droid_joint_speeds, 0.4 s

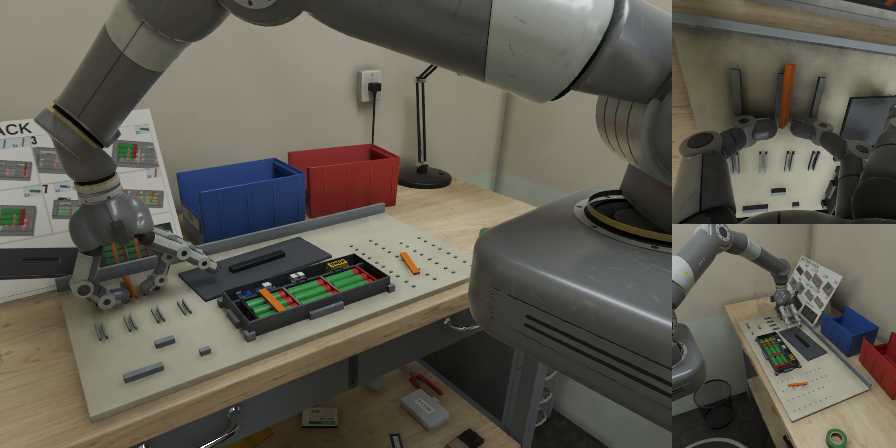R joints -45 66 -28 66 4 68 94, 656 319 19, -1 -13 -99, -6 -99 13, 14, tips 0 -20 157, 30 125 157, 0 18 160, -30 124 157. Torso joints 835. Base. Camera -79 515 436, 71 -59 -39, -64 -77 1

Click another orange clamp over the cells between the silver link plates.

[0.00, 0.00, 0.00, 0.00, 0.00, 0.00, 0.00, 0.97, 0.000, 0.012, 0.002, 0.000, 0.000, 0.000, 0.000, -0.014, 0.001, 0.000, 0.000, 0.000, 0.000, 0.000, 0.000, 0.000]
